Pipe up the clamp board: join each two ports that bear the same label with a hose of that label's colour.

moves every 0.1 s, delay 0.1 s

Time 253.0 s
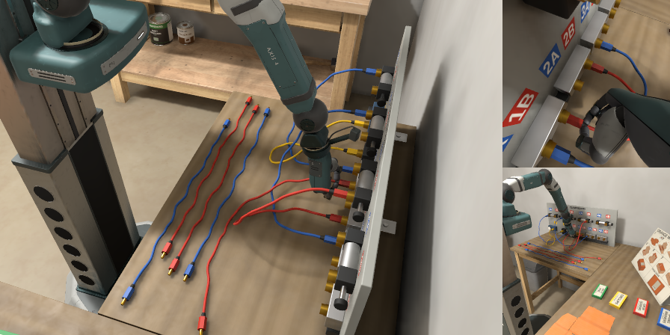C545 R549700437554572543468565431000t517535607i519552608m506545562e480572450

hold
R508497498
R505498498
R501499499
R498499500
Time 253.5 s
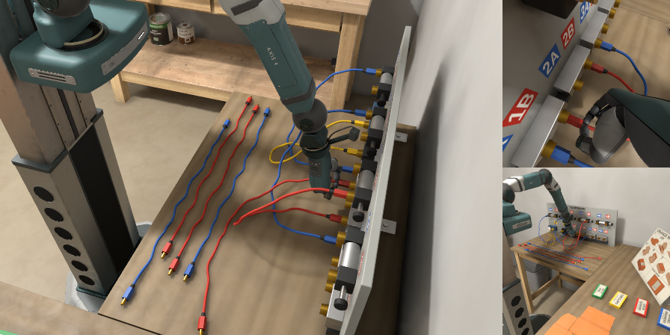C545 R549700437555572543468565431000t517535607i519552608m506545562e480572450

R498500500
hold
hold
R498500501t504523484i505479482m500500501
Rt502513493i502492492m500498504
Rt501499499i499508498m500497507
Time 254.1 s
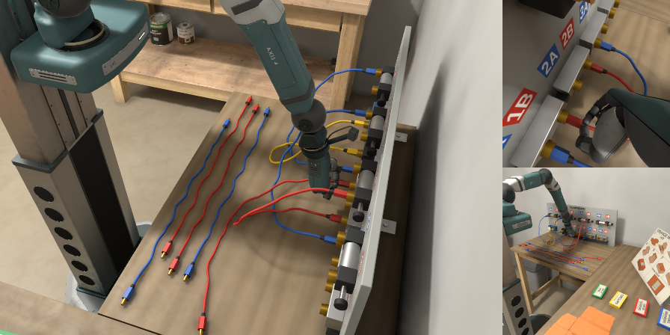C545 R549700437555572543469565431000t517535607i519552608m506545563e479571450

R497498500t500493500i498514500m500498508
R493491495500501500500t500492500i498515500m500499507
R489483489t500493501i499509501m500501504
R481476486497496499500t500498500m500501504
R473472486495490498500i500499500
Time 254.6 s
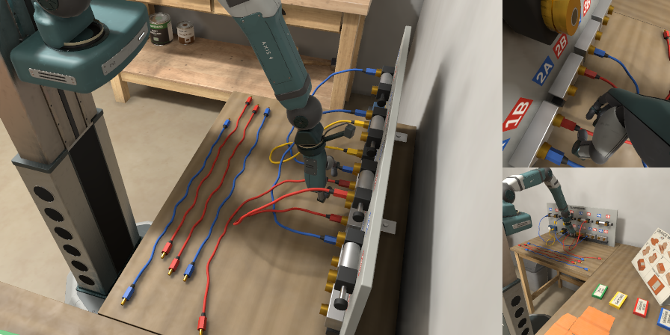C545 R545695434555572542469565431013t517527607i518567607m506543572e478567449

R467470487493487498500
R464470487492485498500
R464470488491484498500
R465470488491484499500
R465471487490484499500
